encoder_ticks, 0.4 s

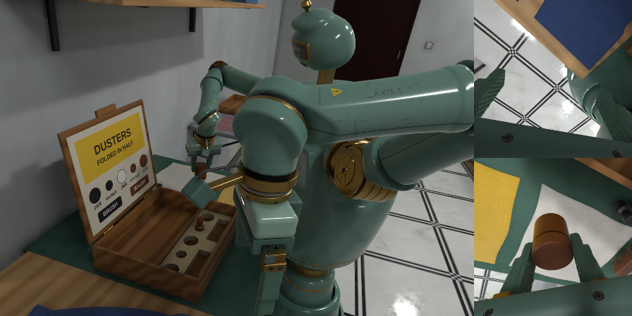R joints 111 60 -117 140 -138 107 -51, 335 -282 141, 3 -25 -97, 99 14 0, 41. L joints 18 135 -8 113 160 -92 39, 354 434 366, 0 0 -100, 0 -100 0, 110. Torso joints 301. Base. Camera 474 758 688, -22 -87 -43, -97 20 10
3306,2728,713,3642,483,3267,1466,41,2248,3579,1956,3332,3869,996,2487,110,301,0,0,2048

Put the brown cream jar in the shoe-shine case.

3213,2474,819,3590,529,3310,1709,31,2249,3579,1956,3332,3869,996,2486,110,301,0,0,2048
